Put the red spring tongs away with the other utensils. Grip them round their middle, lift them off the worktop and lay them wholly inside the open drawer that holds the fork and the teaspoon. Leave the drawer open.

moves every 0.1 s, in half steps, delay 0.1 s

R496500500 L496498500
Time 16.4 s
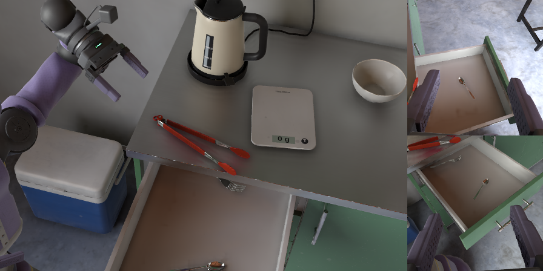C550 R437709351572539557564493423068e376733299 L474676427573545448442499418068e435702480

L503504504
R498498499 L516512508503500504500
L533524518505500507500
L548538530507498508500
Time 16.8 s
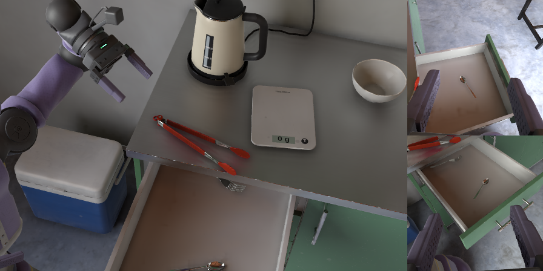C550 R437709350572539557564493423068e376733299 L477678428572547449442499418068e436703479

L552552539508498511500
L554560544511498514500
L552566548512498517500
L547570550512498517500e503534495
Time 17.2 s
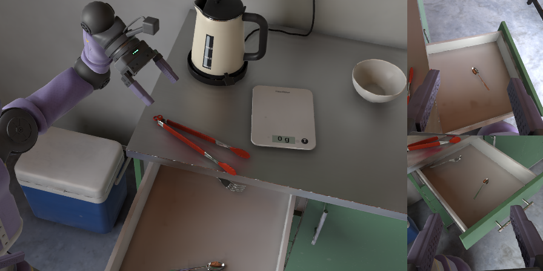C550 R437709351572539557564493423068e376733299 L491692438566559453443499418068e444715475

L542574551514498516500e493528501
L537576551514498516500e489522504
L535576552512498517500e486516506
L531578551512498517500
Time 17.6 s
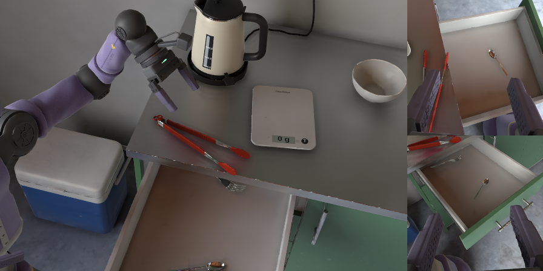C550 R437709351572539557564493423068e376733299 L499707448559569458443499418068e442720475

L526580551514498516500
L523582549514498516500
L518584545513498515500
L515586543511498514500
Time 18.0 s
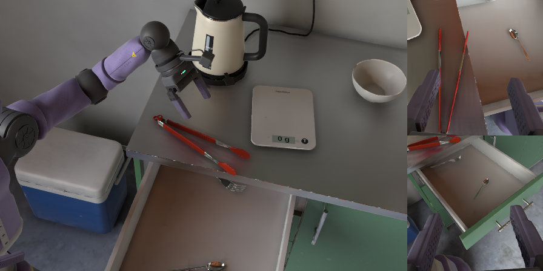C550 R437709351572539557564493423068e376733299 L506727460549581466444499417068e440725475

L509580536512498512500
L503568526511498510500
L499552515506500505500
L496536509
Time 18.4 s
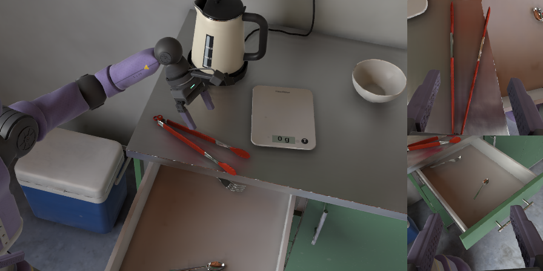C550 R437709351572539557564493423068e376733299 L508743466542586472444500417068e439729474

L496520505
L496506500
hold
hold
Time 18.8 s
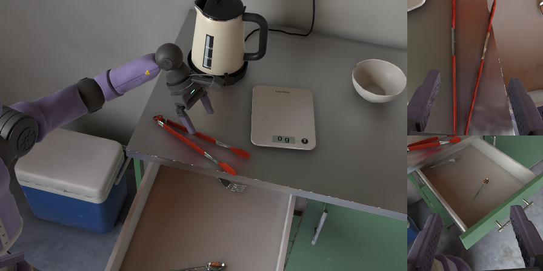C550 R437709351572539557564493423068e376733299 L508746467542586472445500417068e438731474

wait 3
L495496497
hold
L494496499
hold
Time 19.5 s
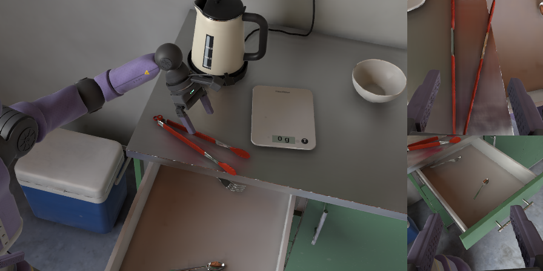C550 R437709351572539557564493423068e376733299 L508745467542586472445500417068e438731474

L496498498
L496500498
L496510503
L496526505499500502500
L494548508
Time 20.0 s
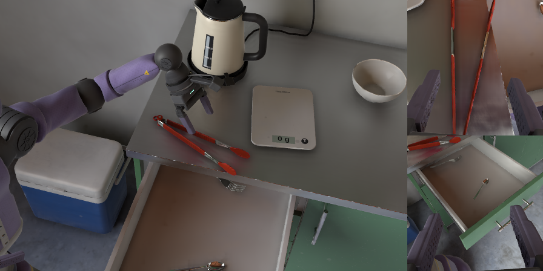C550 R437709351572539557564493423068e376733299 L508747467542586472445500417068e438732474

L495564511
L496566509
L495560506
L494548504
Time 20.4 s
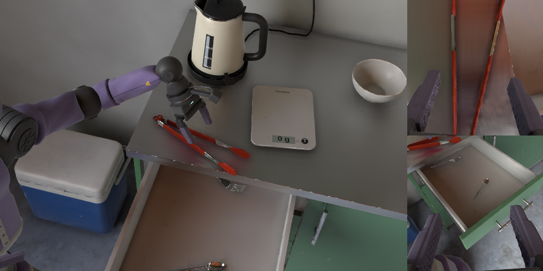C550 R437709351572539557564493423068e376733299 L507759469541586472444499417068e435737473

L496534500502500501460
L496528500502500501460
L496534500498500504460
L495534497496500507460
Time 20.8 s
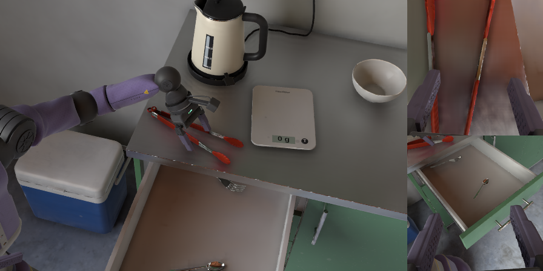C550 R436709350573539557564493423068e376733299 L507765470545586474444504417057e434740472

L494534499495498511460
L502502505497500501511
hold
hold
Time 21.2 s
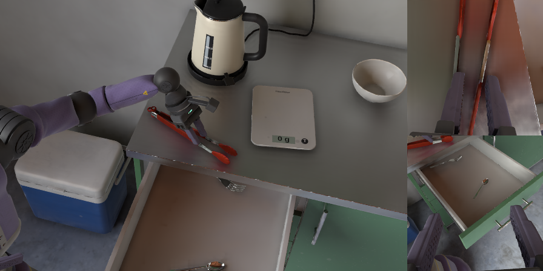C550 R437709350572539557564493423068e376733299 L508766471546585475444506418013e433740472

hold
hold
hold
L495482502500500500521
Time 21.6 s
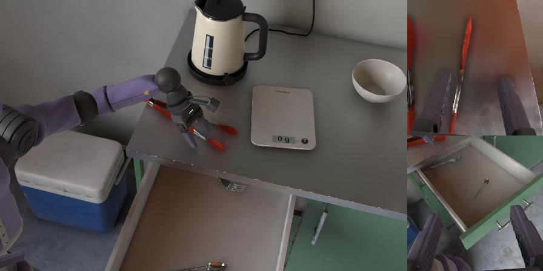C550 R437709351572539557564493423068e376733299 L508766470545585474444504417047e433740472

L492464507499498502500
L483450525498498504500
L474444545498496504500
L467464558498496504500
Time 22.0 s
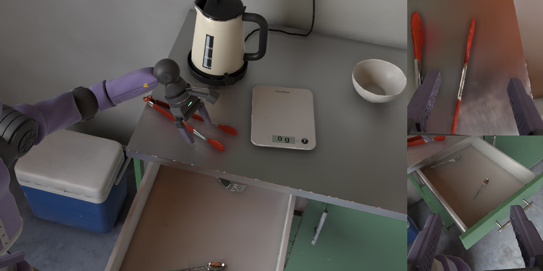C550 R437709351572539557564493423068e376733299 L506758475544586473445502417068e433736475

L466494561497498505500
L471526550498498504500
L479550534
L487552518
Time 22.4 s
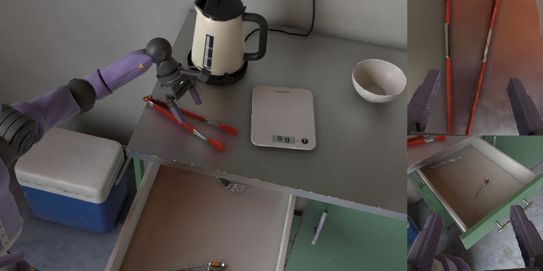C550 R437709351572539557564493423068e376733299 L500758486542586473447499415068e432734476

L492542507502500501460
L496532500502500501460
L496524498500500500460
L497512501
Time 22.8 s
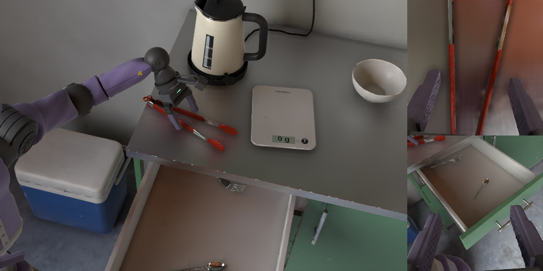C550 R437709351572539557564493423068e376733299 L499768488542587473447500415068e430738475

L497502501500500500460
L496498498501500498490
L496498498501500498490
L496498498500500500492
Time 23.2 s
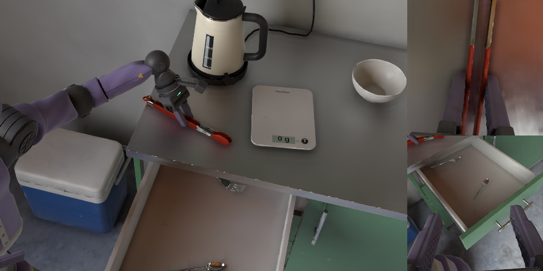C550 R437709351572539557564493423068e376733299 L499770488543586473447500415015e430738475

L496498498500500500490
L498496499500500500490
L496496498500500500492
L496496498500500500490
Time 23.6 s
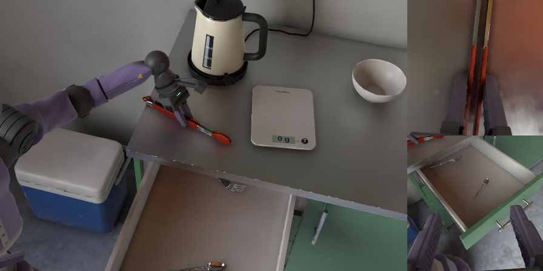C550 R437709351572539557564493423068e376733299 L499770488542587473447500415021e430738475

L496498500500500500490
L496498498500500500494
L496498498500500500494
L498496499500500500494
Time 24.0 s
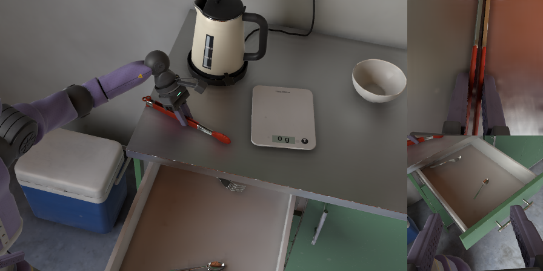C550 R437709351572539557564493423068e376733299 L499770488542587473447499415012e430738475

L498496499500500500494
L496494498501500498494
L496482500501500498494
L496468498
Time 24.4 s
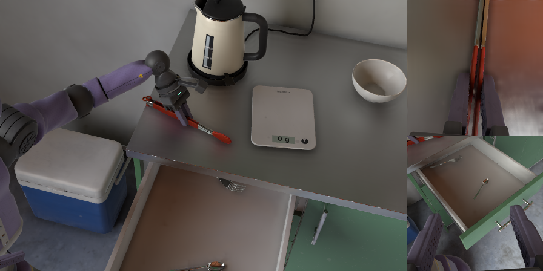C550 R437709351572539557564493423068e376733299 L499769488542587473447500415011e430738475

L500452487500498500500e509490500
L505442471500496500500e512492499
L512446448498492499500
L518460426498490499500
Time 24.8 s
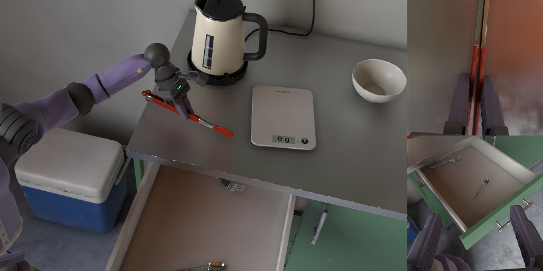C550 R437709351572539557564493423068e375733299 L500759484543587475449500414011e431737475

L522476413498486499500
L525488408498484499500
L524494405499484497500
L524498405499484497500e528506480
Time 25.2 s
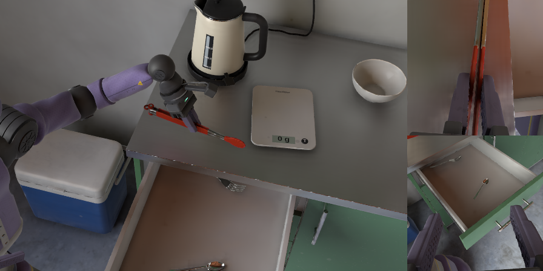C550 R437709351572539557564493423068e376733299 L506754465545587480459500409011e434738473

L524506405498484499500e535504475
L525514408498484499500e536504471
L523524416498486499500e535510466
L519536425498490499500
